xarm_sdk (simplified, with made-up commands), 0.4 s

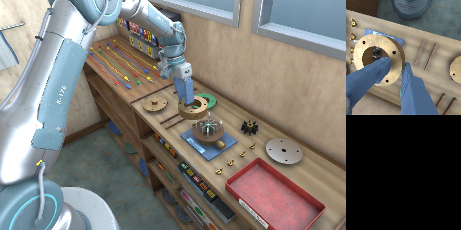R 594 240 146, -1 -20 -98, 2 98 -21, 27. Base. Camera 162 -356 676, 41 65 -64, 80 -59 -8
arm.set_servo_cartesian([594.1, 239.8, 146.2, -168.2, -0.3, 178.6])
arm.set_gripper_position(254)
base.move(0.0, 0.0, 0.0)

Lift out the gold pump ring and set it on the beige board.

arm.set_servo_cartesian([579.0, 308.4, 149.0, -166.8, -0.3, 178.8])
arm.set_gripper_position(169)
